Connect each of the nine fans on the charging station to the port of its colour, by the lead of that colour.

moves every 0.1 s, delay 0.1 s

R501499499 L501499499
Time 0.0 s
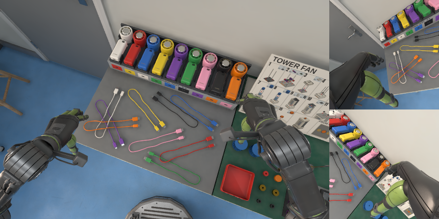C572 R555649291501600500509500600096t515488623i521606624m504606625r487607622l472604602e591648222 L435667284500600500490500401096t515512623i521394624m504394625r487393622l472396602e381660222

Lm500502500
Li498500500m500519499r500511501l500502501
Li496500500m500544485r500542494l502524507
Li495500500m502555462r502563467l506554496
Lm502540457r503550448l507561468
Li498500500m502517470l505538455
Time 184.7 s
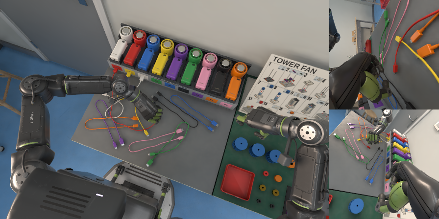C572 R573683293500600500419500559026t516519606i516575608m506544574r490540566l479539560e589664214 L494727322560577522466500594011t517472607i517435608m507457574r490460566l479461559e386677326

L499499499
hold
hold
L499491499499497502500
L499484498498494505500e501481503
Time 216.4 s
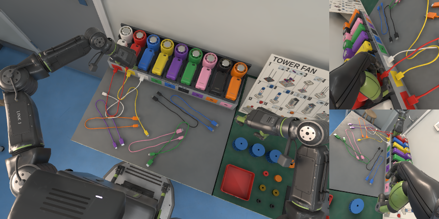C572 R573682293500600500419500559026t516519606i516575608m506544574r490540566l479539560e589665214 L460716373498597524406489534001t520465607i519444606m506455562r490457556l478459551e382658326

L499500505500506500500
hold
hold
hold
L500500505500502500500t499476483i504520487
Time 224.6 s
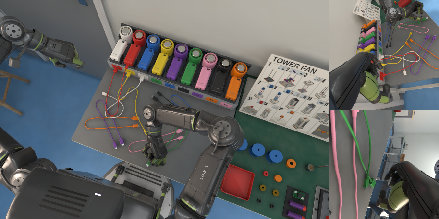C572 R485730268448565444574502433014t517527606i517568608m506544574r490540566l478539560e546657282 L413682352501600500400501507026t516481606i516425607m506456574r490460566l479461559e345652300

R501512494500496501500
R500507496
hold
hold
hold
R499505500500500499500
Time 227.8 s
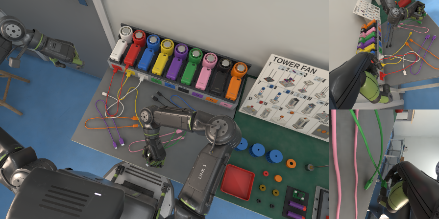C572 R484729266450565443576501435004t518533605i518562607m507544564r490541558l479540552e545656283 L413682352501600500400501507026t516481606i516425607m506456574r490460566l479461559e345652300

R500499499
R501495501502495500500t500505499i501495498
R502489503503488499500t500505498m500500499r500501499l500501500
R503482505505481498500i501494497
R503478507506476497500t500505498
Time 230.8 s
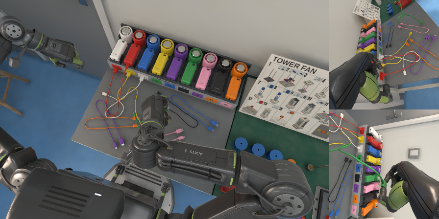C572 R501661305552574542440498580004t518534606i518562608m507545563r490543556l478542551e566617242 L413682352501600500400501507026t516481606i516425607m506456574r490460566l479461559e345652300

R500476498505472496500
R499476497506471496500
R500476497506471496500
R500474496507471496500
R498471495507472497500
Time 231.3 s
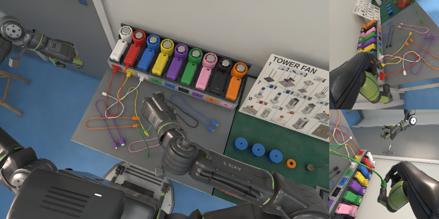C572 R500647305526565571407497537004t518534606i518562608m507545563r490543556l478542551e578630232 L413682352501600500400501507026t516481606i516425607m506456574r490460566l479461559e345652300

R496466492508472498500e509515492
R494461489510472498500
R492457485510474499500
R490455483510476500500
R489454482511479501500
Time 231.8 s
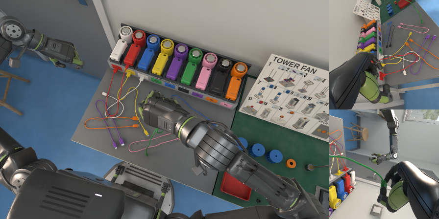C572 R494626300487551585401498486004t518534606i518562608m507545563r490543556l478542551e581636232 L413682352501600500400501507026t516481606i516425607m506456574r490460566l479461559e345652300

R489456482510482501500e494495512
R490463484508485501500e494493511
R493472487506488501500t500512494e495496511
R497484493504493501500t500511495i502488493l500500499
R499494497t500506497i502492495
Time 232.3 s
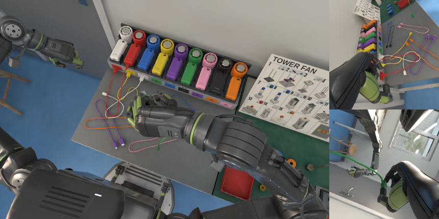C572 R488606292461538584410500457004t518534606i518562608m507545563r490543556l478542551e578634238 L413682352501600500400501507026t516481606i516425607m506456574r490460566l479461559e345652300

Rt500505498i501493496
hold
hold
hold
R501499499
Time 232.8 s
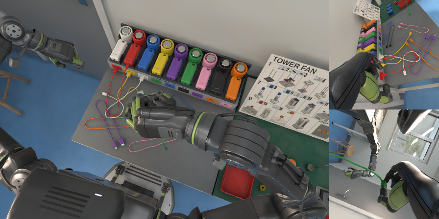C572 R488605292460537584410500457005t517533606i518561608m507545563r490543556l478542550e578634238 L413682352501600500400501507026t516481606i516425607m506456574r490460566l479461559e345652300

hold
hold
hold
hold
hold
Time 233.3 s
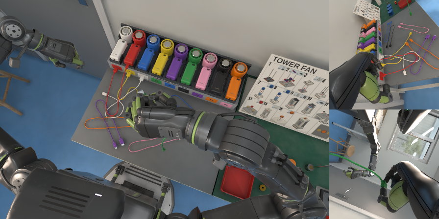C572 R488605292460537584410500457005t517533606i518561608m507545563r490543556l478542550e578634238 L413682352501600500400501507026t516481606i516425607m506456574r490460566l479461559e345652300

hold
hold
hold
hold
hold
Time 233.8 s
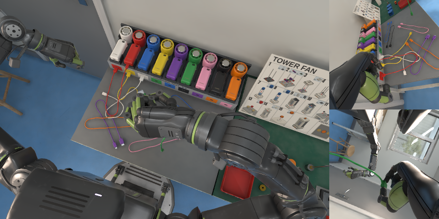C572 R488605292460537584410500457005t517533606i518561608m507545563r490543556l478542550e578634238 L413682352501600500400501507026t516481606i516425607m506456574r490460566l479461559e345652300

hold
hold
hold
hold
hold
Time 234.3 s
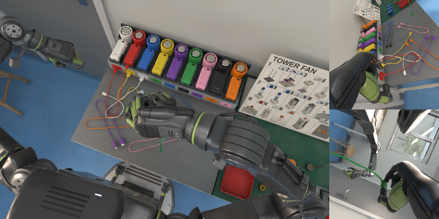C572 R488605292460537584410500457005t517533606i518561608m507545563r490543556l478542550e578634238 L413682352501600500400501507026t516481606i516425607m506456574r490460566l479461559e345652300

hold
hold
hold
hold
hold
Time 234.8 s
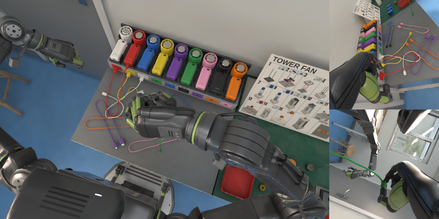C572 R488605292460537584410500457005t517533606i518561608m507545563r490543556l478542550e578634238 L413682352501600500400501507026t516481606i516425607m506456574r490460566l479461559e345652300

hold
hold
hold
hold
hold
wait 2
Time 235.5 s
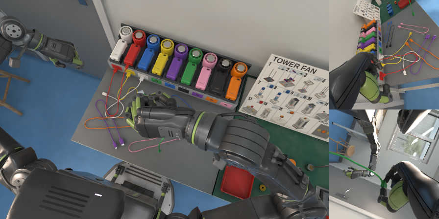C572 R488605292460537584410500457005t517533606i518561608m507545563r490543556l478542550e578634238 L413682352501600500400501507026t516481606i516425607m506456574r490460566l479461559e345652300

hold
hold
hold
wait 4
R496507494500498500500
R491515490500496500500
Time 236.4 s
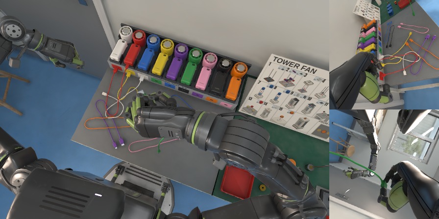C572 R487607292459537583410500456005t517533606i518561608m507545563r490543556l478542550e578635238 L413682352501600500400501507026t516481606i516425607m506456574r490460566l479461559e345652300

R489519488500495500500
R487522490499495500500
R484528496498495499500e501507504
R481533503497496498500
R478537511496499497500
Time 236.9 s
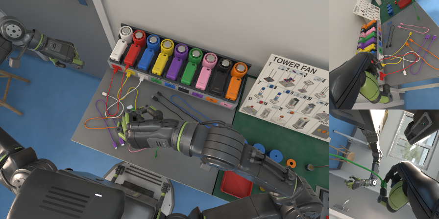C572 R479621289453540578414500448005t517533606i518561608m507545563r490543556l478542550e579639241 L413682352501600500400501507026t516481606i516425607m506456574r490460566l479461559e345652300

R478539517495501497500
R481540522495503497500e493499515
R485541524495506498500t501507497i502492495e493496511
R488540526495509498500t501509496i502491495
R490540528495511498500t501510495i502490494
